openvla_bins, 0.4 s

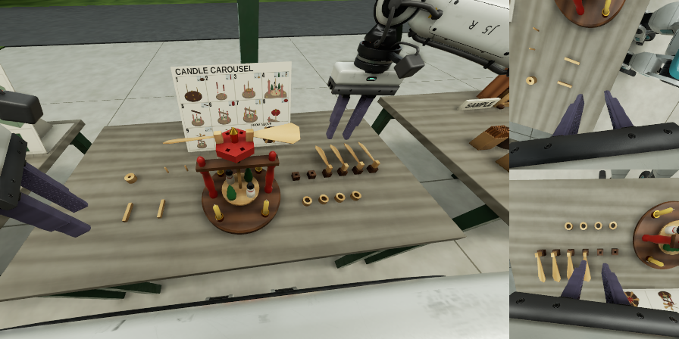R 229 -99 463, 0 64 77, -100 -3 3, 34. L -321 85 306, 0 62 78, 58 63 -51, 45. Base. Head -6 52. Camera 499, 0 -62 -78

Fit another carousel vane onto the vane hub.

151 167 188 127 110 108 68 128 128 128 128 128 128 90 128 128 128 128 128
